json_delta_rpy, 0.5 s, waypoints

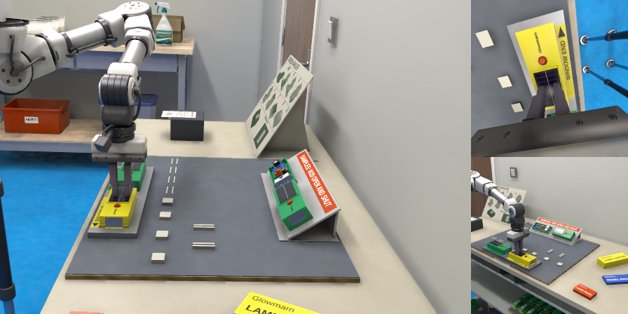R 519 -126 889, 1 -1 -100, -100 0 -1, 16. Base. Camera 695 -1172 1346, 7 94 -33, 100 -5 5

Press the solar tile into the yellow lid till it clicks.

{"arm": {"position": {"x": 0.2, "y": 0.0, "z": 23.4}, "rotation": {"roll": 0.0, "pitch": 0.7, "yaw": 0.0}, "grip": 0.51}, "base": {"forward": 0.0, "left": -0.1, "turn_left": 0.0}}
